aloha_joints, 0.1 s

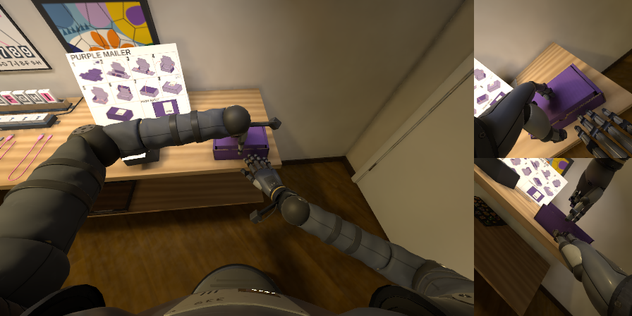R joints 14 39 -55 122 -12 -51 54, 458 -70 778, 38 16 -91, 84 35 41, 29, tips 55 104 74, 27 143 96, 5 152 102, -18 145 98, -40 123 85. L joints 75 17 -85 98 37 -86 81, 566 -10 887, 3 0 -100, -100 -1 -3, 75, tips 15 -3 125, 24 -92 125, 6 -94 125, -10 -41 65, -22 -40 59. Torso joints 655. Base. Head 0 52. Camera 125 0 1359, 62 0 -79, 0 -100 0
[1.302, 0.303, -1.483, 1.705, 0.654, -1.493, 1.408, 0.79, 0.015, -0.003, 0.125, 0.024, -0.092, 0.125, 0.006, -0.094, 0.125, -0.010, -0.041, 0.065, -0.022, -0.040, 0.059, 0.240, 0.678, -0.957, 2.136, -0.206, -0.884, 0.938, 0.30, 0.055, 0.104, 0.074, 0.027, 0.143, 0.096, 0.005, 0.152, 0.102, -0.018, 0.145, 0.098, -0.040, 0.123, 0.085, 0.655, 0.000, 0.000, 0.000, 0.001, 0.908]

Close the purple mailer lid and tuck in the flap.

[1.301, 0.303, -1.482, 1.703, 0.660, -1.493, 1.406, 0.75, 0.015, -0.003, 0.125, 0.024, -0.090, 0.126, 0.006, -0.089, 0.126, -0.010, -0.041, 0.066, -0.021, -0.039, 0.060, 0.240, 0.678, -0.958, 2.135, -0.205, -0.885, 0.938, 0.30, 0.055, 0.104, 0.074, 0.027, 0.143, 0.096, 0.005, 0.154, 0.102, -0.018, 0.145, 0.098, -0.039, 0.122, 0.085, 0.655, 0.000, 0.000, 0.000, -0.001, 0.908]
